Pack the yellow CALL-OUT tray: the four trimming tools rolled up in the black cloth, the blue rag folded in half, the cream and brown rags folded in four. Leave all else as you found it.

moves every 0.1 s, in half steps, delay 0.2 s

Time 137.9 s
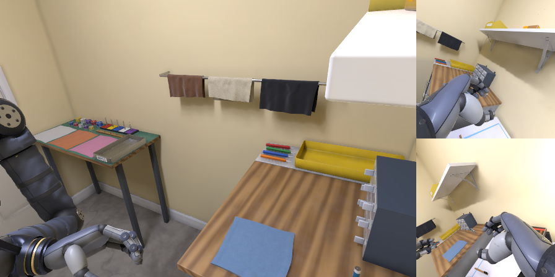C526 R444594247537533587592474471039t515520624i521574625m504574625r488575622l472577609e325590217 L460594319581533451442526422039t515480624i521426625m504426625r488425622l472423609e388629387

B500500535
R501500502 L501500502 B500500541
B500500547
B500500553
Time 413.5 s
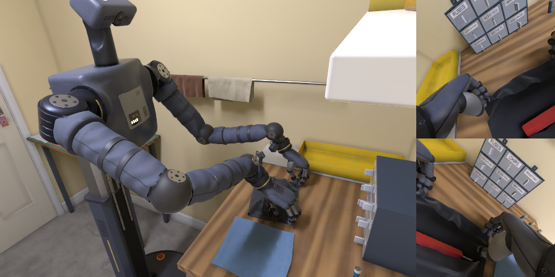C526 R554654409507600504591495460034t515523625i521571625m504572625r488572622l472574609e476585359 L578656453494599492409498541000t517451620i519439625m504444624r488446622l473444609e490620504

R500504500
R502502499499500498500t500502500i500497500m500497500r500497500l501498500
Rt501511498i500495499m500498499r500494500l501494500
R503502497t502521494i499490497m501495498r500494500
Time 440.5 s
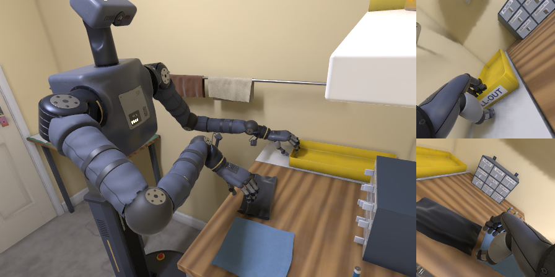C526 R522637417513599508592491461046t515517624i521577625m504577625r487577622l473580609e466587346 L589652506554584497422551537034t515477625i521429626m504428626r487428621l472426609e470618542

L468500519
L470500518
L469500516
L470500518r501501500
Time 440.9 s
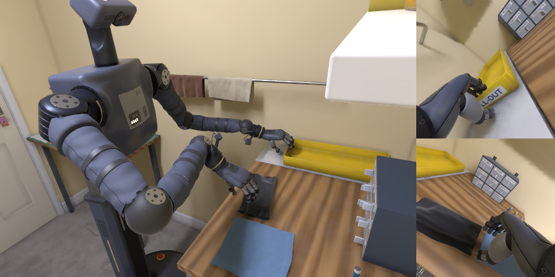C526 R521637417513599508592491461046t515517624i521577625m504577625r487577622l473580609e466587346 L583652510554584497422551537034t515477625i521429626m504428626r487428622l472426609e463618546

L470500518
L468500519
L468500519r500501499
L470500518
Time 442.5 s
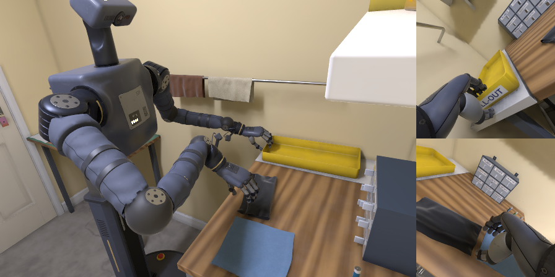C526 R522637417513599508592491461046t515517624i521577625m504577625r487577622l473580609e466587346 L562652523554584497422551537034t515477625i521429626m504428626r487429622l472426609e443611558

L502474493
L497472490
L490468484
L483468473t500501500i500499500l500499500
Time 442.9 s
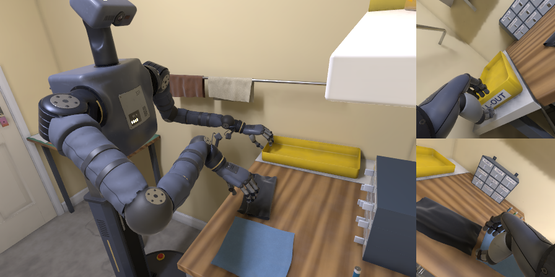C526 R522637417513599508592491461046t515517624i521577625m504577625r487577622l473580609e466587346 L563648522554584497422551537034t515477625i521429626m504428626r487428622l472426609e443611558

L479476466497500505500
L477482460496502509500t500502500m500499500r501499500
L476486455495502514500t500501500
L474490449494502516500t500501500i500499500m500498500r500498500l500499500e503516479
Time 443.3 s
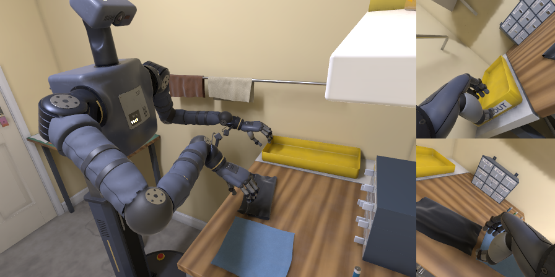C526 R521637417513599508592491461046t515517624i521577625m504577625r487577622l473580609e466587346 L559642516552585496421550536035t515478625i521428626m504428626r487428622l472426609e441613555

L473492443494502516500t500501500
L470494440494504516500t500502500i500498500l500498500
L470494440494504516500
L473496443494502516500t500502500m500499500r500499500l500498500
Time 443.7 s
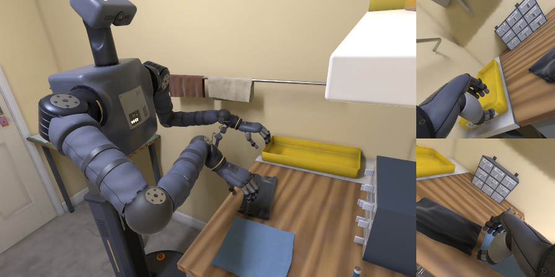C526 R522637417513599508592491461046t515517624i521577625m504577625r487577622l473580609e466586346 L553640505543590492417542536037t515479624i521427626m504427626r487426622l472425609e441616551

L478498446494502518500
L482498447497504519500i500499500m500498500r500498500
L491498442499504521500l500499500
L498498438499504521500t500502500i500498500r500498500l500498500
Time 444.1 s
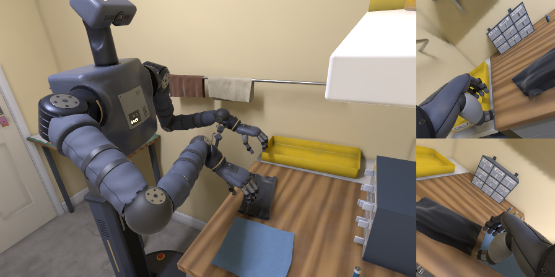C526 R521637417513599508592491461046t515517624i521577625m504577625r487577622l473580609e466586346 L547639492531594487413533536040t515481624i521426626m504426626r487425622l472423609e444620546

L504498437499504521500
L510500435500504523500i500498500m500498500
L514500434501504520500r500499500
L515498438501504518500
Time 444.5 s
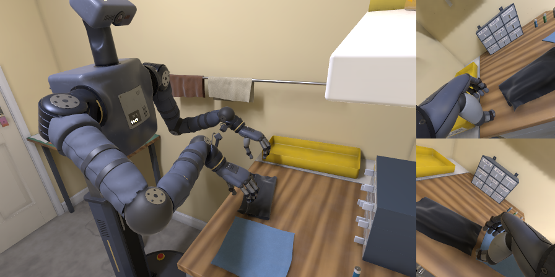C526 R522637417513599508592491461046t515517624i521577625m504577625r487577622l473580609e466586346 L546639479515598486410519538044t515483624i521424626m504424626r487423622l472421609e455623539

L509498463499502513500
L503498487
hold
hold
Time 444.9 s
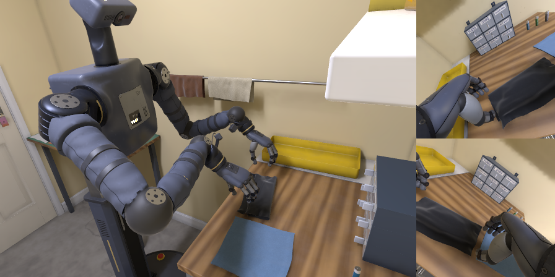C526 R522637417513599508592491461046t515517624i521577625m504577625r487577622l473580609e466586346 L548639467501599486409507540046t514483624i522423626m504422626r487422622l472421609e468625530

hold
hold
hold
L500502500
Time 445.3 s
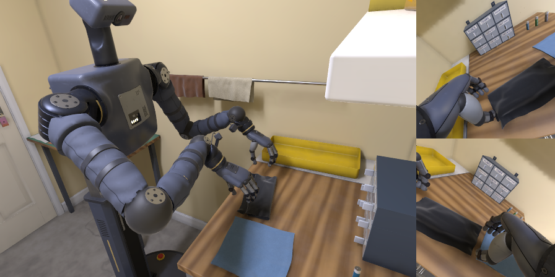C526 R521637417513599508592491461046t515517624i521577625m504577625r487577622l473580609e466586346 L548639467501599486409507540046t514483624i522423626m504422626r487422622l472421609e468625530

hold
hold
hold
R515516502501498502500 L510514491502500501500
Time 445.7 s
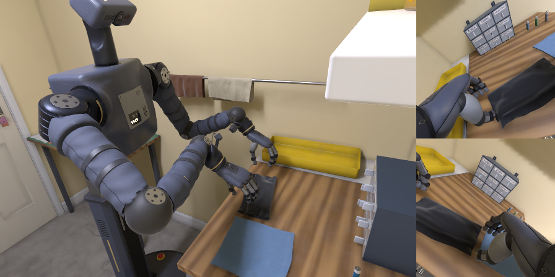C526 R521637417513599508592491461046t515517624i521577625m504577625r487577622l473580609e466586346 L548639467501599486409507540046t514483624i522423626m504422626r487422622l472421609e468625530

R530532503502494506500 L520530482503502503500
R536538503500494506500e509502512 L524534481503502505500
R533534502500494506500e511498512 L521532484503502505500
R526528504502494506500 L513526488503502503500
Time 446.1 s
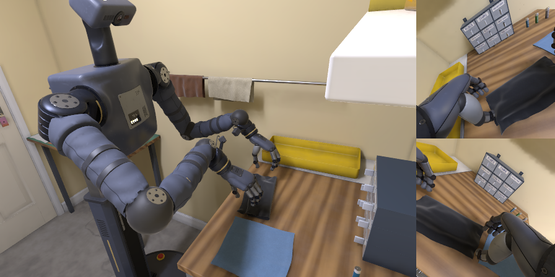C526 R525641418510599509593494464046t515517624i521577625m504577625r487577622l473580609e467587347 L550644464499599487409505541046t514483624i522423626m504422626r487422622l472421609e469625528

R517526502502494506500 L506522492502502501500
R509524502501496504500 L501518498
R502522499501498502500 L500518500
R500518500 L500516500
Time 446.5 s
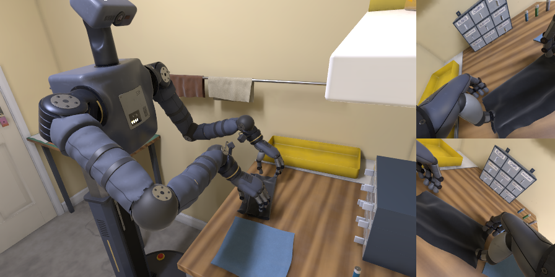C526 R531648418505599509595498468046t515517624i521577625m504577625r487577622l473580609e468588350 L553649462497599490410501543046t514483624i522423626m504422626r487422622l472421609e472625525

R500516500 L500514500
R500516500 L498514501
R500514500 L498512501
R500512500 L500510500
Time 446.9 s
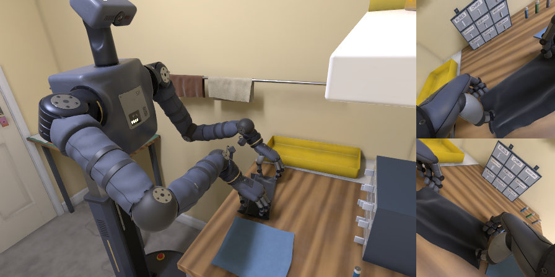C526 R531652418504599509595499468046t515517624i521577625m504577625r487577622l473580609e468589350 L553653462497599490410501543046t514483624i522423626m504422626r487422622l472421609e471625525

R500510500 L500510500
R500510500 L500508500
R500508500 L500508500
R498508501 L500506500
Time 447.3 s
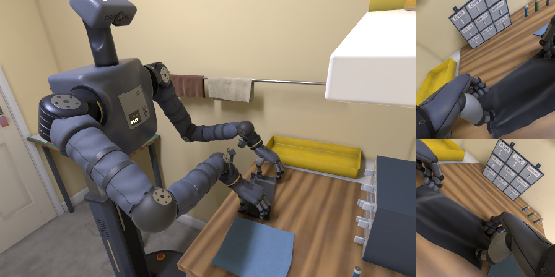C526 R531654418504599509595499468046t515517624i521577625m504577625r487577622l473580609e467591351 L553655462497599490410502543046t515483624i522423626m504422626r487422622l472421609e470626525

R498506501 L500506500
hold
Rt500501500r500498500l500498500 Lt500499500i499501500m500501500r500503500l501503500
R501506498t500510499i500495500m500498500r500495500l500495500 L498506501t501492499i499505499m500503499r500506500l501506500
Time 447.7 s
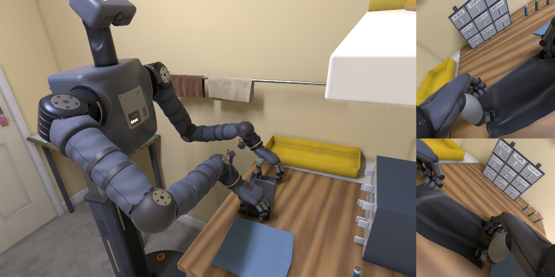C526 R531655419505599509595498468046t515517624i521577625m504578625r487577622l473580609e467592351 L553656462497599490410502543046t515483624i522423626m504422626r487422622l472421609e470626524

Rt501520496i500490498m500495499 Lt501483497i499509499m500505499
R502504499t503532490i499483496m501491498r500496500l500496500 Lt503470492i500515497m500508498r500504500
Rt503533487i499481495m501488498r500496500l500496500 L499504502t504465487i500519495m500511497r500504500l500503500
R502502499t502518493i500487497r500495500l500495500 Lt502478491i500514496m500510498r500505500l500505500
Rt500502501i500494500m500495500r500493500l500493500 Lt500496500i500506499m500506500r500506500l500507500
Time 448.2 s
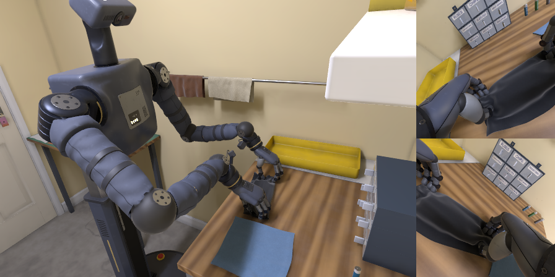C526 R531656418505599509595498468019t516536621i521568624m504572624r487572622l473575609e467592352 L553656462497599490410502543022t516467621i520432624m504428624r487428622l473426609e470626524

R501500498t499495503i500496500m500499501r500494500l500494500 L498500501t499504503i500503500m500503501r500506500l500506500
Rt499494503i500497500r500495500l500495500 Lt498506503i500502500m500501501l500504500
R502502499t499492503i500499500m499501501r500499500l500499500 L499502502t498508504i500500501m500500501r500501500l500501500
R504502499t499489504i500503501r500501500l500501500e504494499 L499502502t498511504i500497501m500499501r500498500l500498500
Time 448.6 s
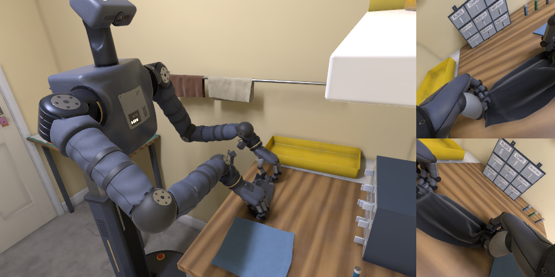C526 R531656418504599509595499468002t517546618i521562624m505564623r487565622l472567609e467592352 L553656462497599490410502543002t518455618i521439623m504436624r487435622l473433609e470626525

Rt499487504i500505502m500502502r500503500l500503500 Lt499513504i500495502m500498502r500497500l500497500
Rt499492503i500503501m500500502r500501500l500501500 L498502501t499508502i500496501m500498501r500500499l500500499
R504502499t500504500i500499500m500502502r500497500l500497500 L498504501t499505502r500503500l500503500
R504502499499500498500t501517495i500492498m500499500r500496500l500496500 L498504501t500495499i500504499m500501499r500505500l500505500
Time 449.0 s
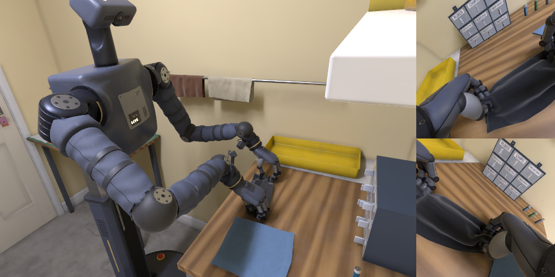C526 R532656418504599509595499468015t516534623i521563625m504564623r487565622l472567609e468591352 L552656463497599489410502543013t516464622i521436625m504435625r487435622l473433609e469626525

Rt503529488i500486495m500496498r500496500l500496500 L497504503t501483494i500510497m500505498
R504502499t504530485i499483494m500493498r500497500l500497500 Lt503471487i499517494m500509497
Rt504525486i499485494m500493498 L500502500499500498500t504471485i499516494m500509497
Rt504525486i499484494m500493498r500498500 L498502501i499516494r500501500l500501500
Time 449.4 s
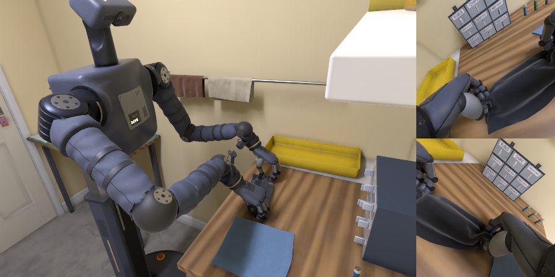C526 R532656418505599509595498468002t516543621i521559624m504562623r487561622l472563609e468591352 L552656463497599490410502543008t516460622i521439624m504436624r487439622l473437609e469626525

R502502499t504526485i499483493m500493497r500498500l500498500 Lt503476486m500508497r500502500l500502500
R504502499i499482493m500492497r500498500l500498500 Lt503475486i500518493m501509497
Rt504526485i500481493r500498500l500498500 Li500519493r500502500l500502500
R503502497 L499502502m501509497
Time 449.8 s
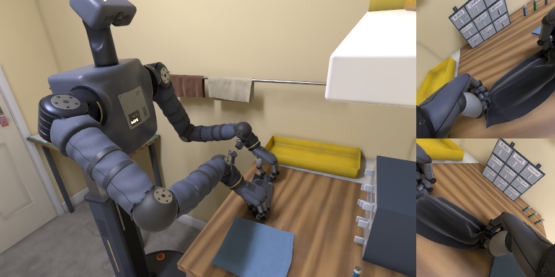C526 R533656418505599509595498468000t516545620i520559624m504560623r487559622l472561609e468591352 L551656463498599489410503543000t516454620i520439624m504439623r487441622l473439609e468626526

R503502497t505527484m501492497l500499500 Lt503474485i499520492m500510497r500502500l500502500
R503502497t504528484i499481492r500499500l500498500 L498502501
hold
R504502499i498480492m500492497r500499500 Li498521492m500510496r500501500l500501500
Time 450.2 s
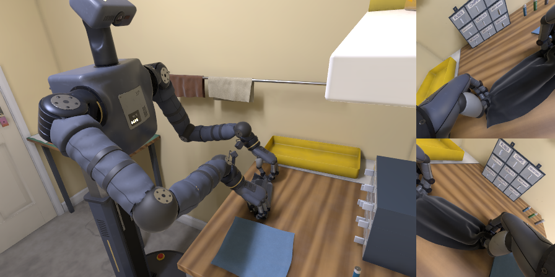C526 R533656418505599509595498468000t516545621i522559625m504559623r487557622l472559609e468591352 L551656463498599489410503543000t517454620i521439625m505440624r487443622l472441609e468626526

Rt503528484m500491497r500499500 Lt503473485
Rr500499500 Lm500510496
Rt503529483r500499500l500499500 Lt503472484m500510496r500501500l500501500
Ri496480491m501491497r500499500 Li499522491
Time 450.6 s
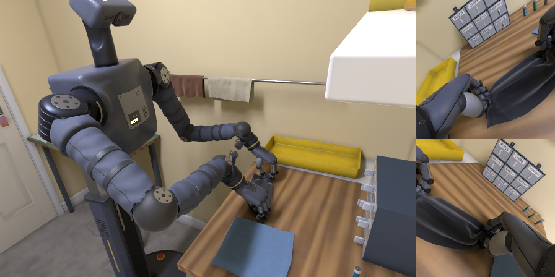C526 R533656418505599509595498468000t517545621i524558625m504559624r487556622l472557609e468591352 L551656463498599489410503543000t517454621i520439625m504440624r487444622l472442609e468626526

Lm501511496r500501500
Rr500499500
Ri491483492m500490496l500499500
Rt504528484r500499500 Lt505472483l500501500
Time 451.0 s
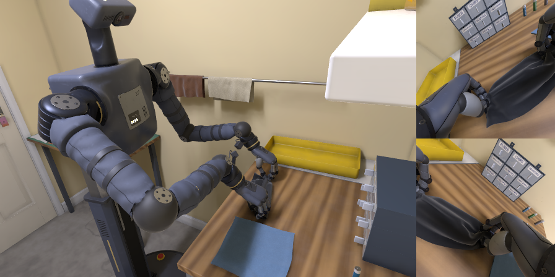C526 R533655418506599509595498468000t516547621i529555624m504559625r487555622l472556609e468591352 L551656463498599489410503543000t516454621i516439625m504441625r487445622l472443609e468626526

hold
Ri494481491
Ri495480491r500499500l500499500
R501502498m502488495 L500502500
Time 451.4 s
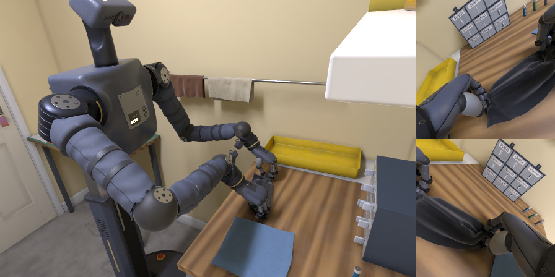C526 R533655418506599509595498468000t513548620i524557625m503560625r487554622l472556609e468591352 L551656463498599489410503543000t516454621i516439625m504442625r487446622l472444609e468626526

R501498498500500500500 L500498500499500502500
R502496499502500499500t509527484 L502492499
R502492501 L501490498496500501500
R501488502 L499488498r500501500
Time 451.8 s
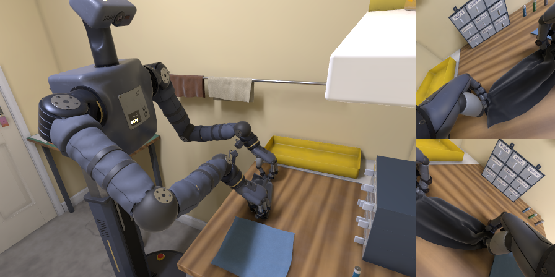C526 R534655418506599509595498469000t511548620i522558625m504561625r487553622l472555609e468591352 L551656463497599489410502543000t516454621i516439625m504442625r487446622l472444609e468626526

R501486502501500498500 L499488498496500501500i504523491
R501488502 L499486498496498501500
R501488502504498499500 L499486496496498501500t503471483m500510495
R501486502504498499500 L499486496496500501500m500511495l500501500
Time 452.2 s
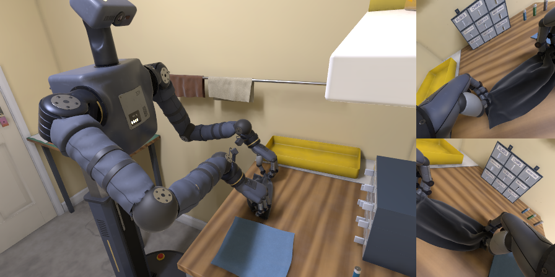C526 R534653418507599511595497468000t511549620i522558625m504561625r487553622l472555609e468590351 L551653463496599486409503542000t519454621i524440626m505442625r487446622l472444609e468626526

R501486502 L499486496496500501500i492520491r500501500
R501486502504500499500 L498486499496498501500
R501484504 L498486499494498502500
R499484502503498497500e502488493 L499484496t501473484m500510495
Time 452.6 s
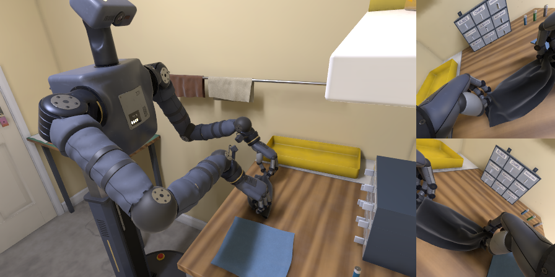C526 R534650419507599513595497469000t511549620i522558625m504561625r487553622l472555609e468589350 L550650462496599483409503542000t519452620i529442625m504443625r487447622l472445609e469626526

R501484502e502488493 L499484496496500501500
R500488500 L499490498
L500496500r500501500l500501500
R500500500
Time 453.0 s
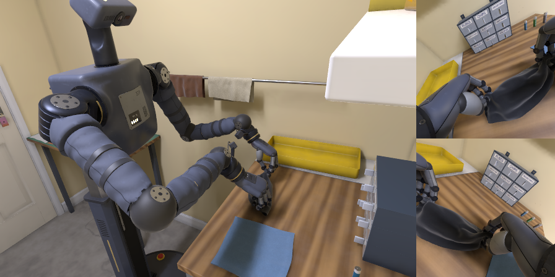C526 R534646419509599515595496470000t511549620i522558625m504561625r487553622l472555609e468587349 L550647461495598480409504541000t518449620i529443625m504444624r487447622l472445609e469626526

R500500500502500499500
hold
R500500500500500500500
hold
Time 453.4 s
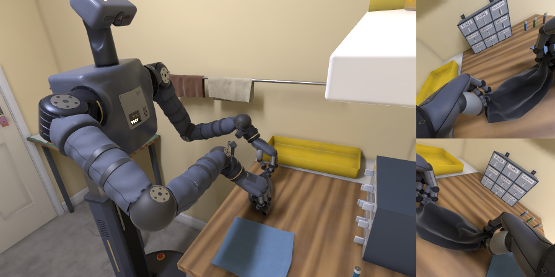C526 R534646419509598516595496470000t511549620i522558625m504561625r487553622l472555609e468587349 L550647461495598480409504541000t518449620i530443625m503444624r487448622l472446609e469626526

hold
hold
hold
R500494500 L498494501
R500490500 L498490501
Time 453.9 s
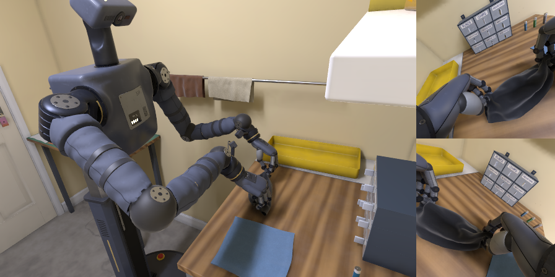C526 R534646419509598515595496470000t511549620i522558625m504561625r487553622l472555609e468587349 L550647461495598480409504541000t518449620i530443625m503444624r487448622l472446609e469626526

R500488500 L499488498498498501500
R500488500 L499488498
R501488502 L499488498500500500500
R501488502 L500488500
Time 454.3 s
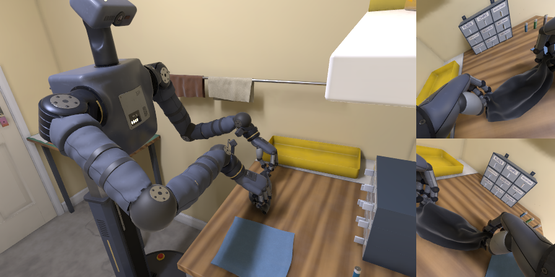C526 R534644419509598515595496470000t511549620i522558625m504561625r487553622l472555609e468587348 L550645461495598479408504540000t518449620i530443625m503444624r487448622l472446609e470626526

R499488502 L500488500
R498488501 L500488500
R500488500 L498488499
R500488500 L498488499
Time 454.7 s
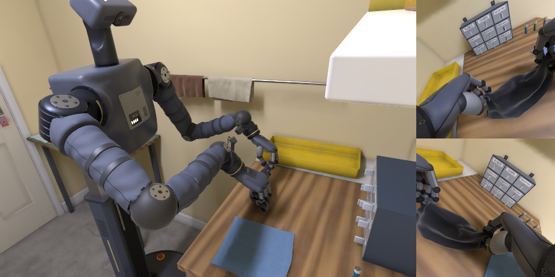C526 R534642420509598515595496470000t511549620i522558625m504561625r487553622l472555609e468586348 L550642461495598480409504540000t518449620i530443625m503444624r487448622l472446609e471625526

R500492500
hold
hold
hold
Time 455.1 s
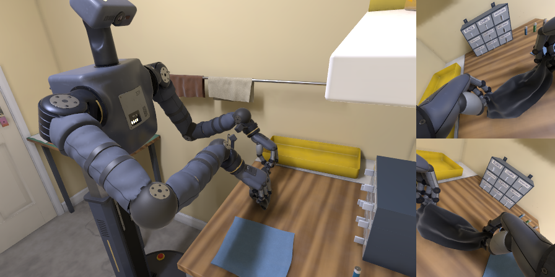C526 R534640420509598515595496470000t511549620i522558625m504561625r487553622l472555609e469585348 L550640461495598480409504540000t518449620i530443625m503444624r487448622l472446609e472625526

hold
hold
L498498501
hold
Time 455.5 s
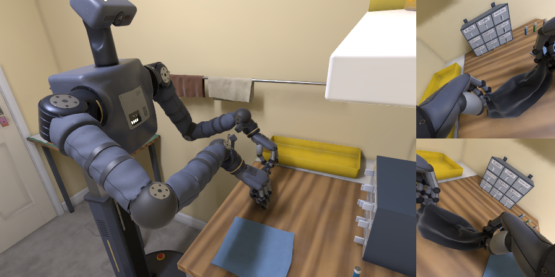C526 R534640420509598515595496470000t511549620i522558625m504561625r487553622l472555609e469585348 L550640461495598480409504540000t518449620i530443625m503444624r487448622l472446609e472625526

hold
hold
hold
hold
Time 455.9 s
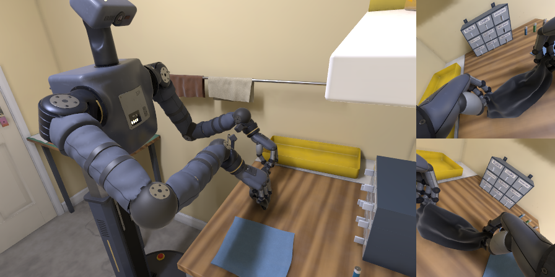C526 R534640420509598515595496470000t511549620i522558625m504561625r487553622l472555609e469585348 L550640461495598480409504540000t518449620i530443625m503444624r487448622l472446609e472625526

hold
hold
hold
hold
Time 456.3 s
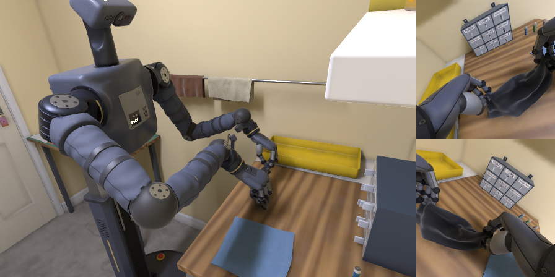C526 R534640420509598515595496470000t511549620i522558625m504561625r487553622l472555609e469585348 L550640461495598480409504540000t518449620i530443625m503444624r487448622l472446609e472625526

hold
hold
hold
hold
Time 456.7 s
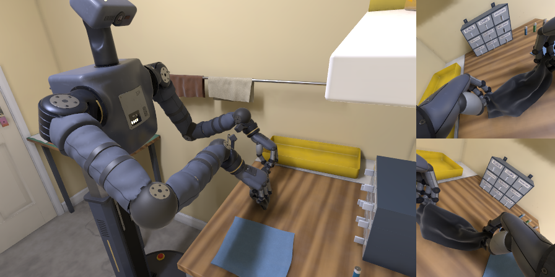C526 R534640420509598515595496470000t511549620i522558625m504561625r487553622l472555609e469585348 L550640461495598480409504540000t518449620i530443625m503444624r487448622l472446609e472625526

hold
hold
hold
hold
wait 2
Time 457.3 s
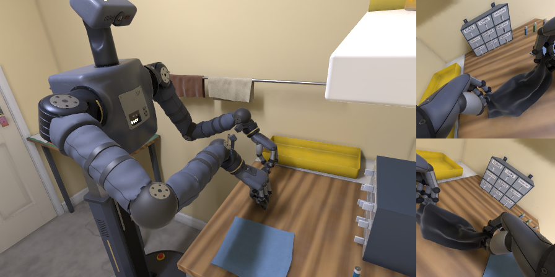C526 R534640420509598515595496470000t511549620i522558625m504561625r487553622l472555609e469585348 L550640461495598480409504540000t518449620i530443625m503444624r487448622l472446609e472625526

hold
hold
hold
hold
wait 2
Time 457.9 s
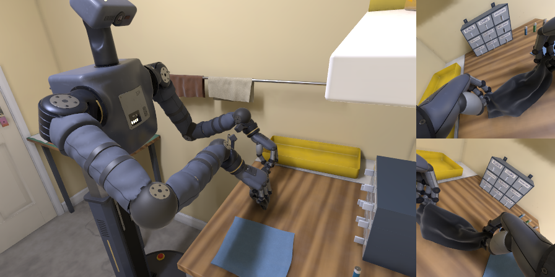C526 R534640420509598515595496470000t511549620i522558625m504561625r487553622l472555609e469585348 L550640461495598480409504540000t518449620i530443625m503444624r487448622l472446609e472625526

hold
hold
hold
hold
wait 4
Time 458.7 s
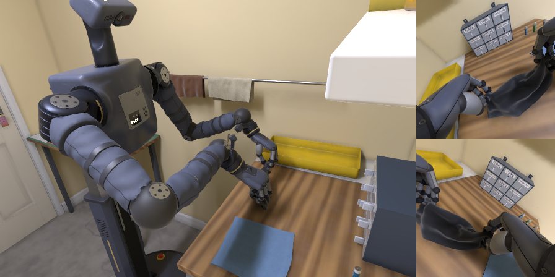C526 R534640420509598515595496470000t511549620i522558625m504561625r487553622l472555609e469585348 L550640461495598480409504540000t518449620i530443625m503444624r487448622l472446609e472625526

R500496500 L500494500
R500492500 L500490500
R500490500 L500490500
R498490501 L500490500
R498490501 L500490500
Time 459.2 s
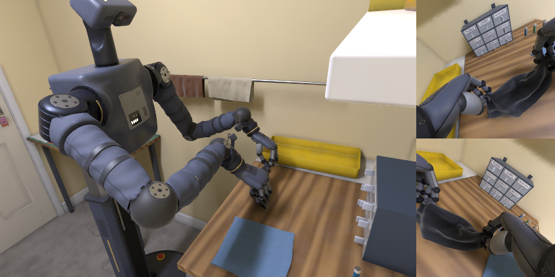C526 R535639420509598515595496470000t511549620i522558625m504561625r487553622l472555609e469585348 L550639461495598480409504540000t518449620i530443625m503444624r487448622l472446609e472625526

R500490500 L498490501
R500490500 L498490501
R500490500 L500490500
hold
